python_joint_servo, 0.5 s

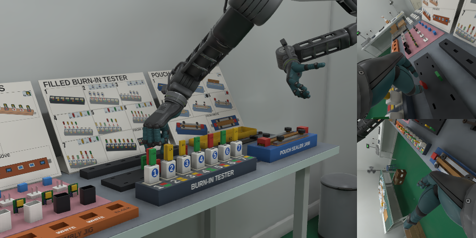R joints -53 16 -16 126 63 -88 18, -13 -20 257, -84 54 2, 38 62 -68, 96, tips 15 -12 123, 21 106 124, 4 106 125, -13 107 122. L joints 3 59 -51 100 7 -75 123, 355 437 80, 0 0 -100, -36 -93 0, 15, tips 15 -26 125, 16 -68 125, 6 -44 74, -10 -40 66. Torso joints 593. Base. Camera -150 1523 391, 37 -91 -18, -93 -37 0
right.servo_j([-0.920, 0.276, -0.279, 2.201, 1.092, -1.533, 0.320])
right.gripper.move(0.096)
right.move_thumb(0.015, -0.012, 0.123)
right.move_index(0.021, 0.106, 0.124)
right.move_middle(0.004, 0.106, 0.125)
right.move_ring(-0.013, 0.107, 0.122)
left.servo_j([0.050, 1.026, -0.882, 1.748, 0.125, -1.308, 2.153])
left.gripper.move(0.015)
left.move_thumb(0.015, -0.026, 0.125)
left.move_index(0.016, -0.068, 0.125)
left.move_middle(0.006, -0.044, 0.074)
left.move_ring(-0.010, -0.040, 0.066)
torso.move(0.593)
base.move(0.000, 0.000, 0.000)

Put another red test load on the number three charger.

right.servo_j([-0.921, 0.276, -0.278, 2.201, 1.092, -1.533, 0.320])
left.servo_j([0.048, 1.003, -0.888, 1.711, 0.108, -1.287, 2.157])
left.move_thumb(0.015, -0.027, 0.125)
left.move_index(0.015, -0.067, 0.125)
left.move_middle(0.006, -0.044, 0.075)
left.move_ring(-0.010, -0.041, 0.066)
